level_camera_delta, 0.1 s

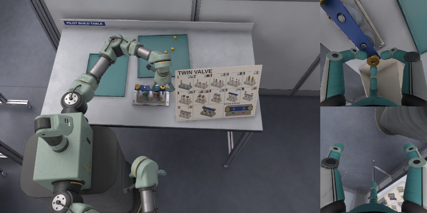R -74 1250 269, 0 100 0, -7 0 100, 142, tips 0 -82 147, 71 41 147, -71 41 147. L -11 1333 790, -1 100 1, 11 0 99, 34, tips 0 25 133, 22 -12 132, -22 -13 133. Base. Camera 1436, -2 89 45, 100 2 0

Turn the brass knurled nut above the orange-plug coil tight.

R500500500 L500500499500424500500t500500500i500500500m500501500 B500500500
